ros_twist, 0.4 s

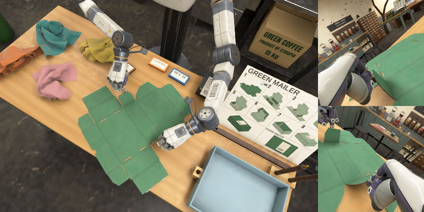R 644 40 62, 19 21 -96, 97 13 22, 0, tips 21 44 80, 17 52 126, 6 44 74, -10 40 66, -22 38 60. L 783 296 61, 31 -36 -88, -75 47 -46, 0, tips 21 -44 80, 18 -44 123, 6 -43 74, -10 -41 66, -22 -39 60. Base. Camera 1016 343 884, -41 -13 -90, -45 89 7

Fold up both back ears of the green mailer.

right_twist: {linear: {x: 0.068, y: 0.120, z: -0.031}, angular: {x: -0.02, y: 0.19, z: 0.39}}
right_gripper: {position: 0.000}
right_thumb: {thumb_x: 0.000, thumb_y: 0.000, thumb_z: 0.000}
right_index: {index_x: -0.003, index_y: 0.005, index_z: 0.001}
right_middle: {middle_x: 0.000, middle_y: 0.000, middle_z: 0.000}
right_ring: {ring_x: 0.000, ring_y: 0.000, ring_z: 0.000}
right_little: {little_x: 0.000, little_y: 0.000, little_z: 0.000}
left_twist: {linear: {x: -0.065, y: -0.122, z: -0.030}, angular: {x: 0.00, y: 0.18, z: -0.39}}
left_gripper: {position: 0.000}
left_thumb: {thumb_x: 0.000, thumb_y: 0.000, thumb_z: 0.000}
left_index: {index_x: 0.000, index_y: -0.010, index_z: 0.005}
left_middle: {middle_x: 0.000, middle_y: 0.000, middle_z: 0.000}
left_ring: {ring_x: 0.000, ring_y: 0.000, ring_z: 0.000}
left_little: {little_x: 0.000, little_y: 0.000, little_z: 0.000}
cmd_vel: {linear: {x: 0.000, y: 0.000}, angular: {z: 0.000}}
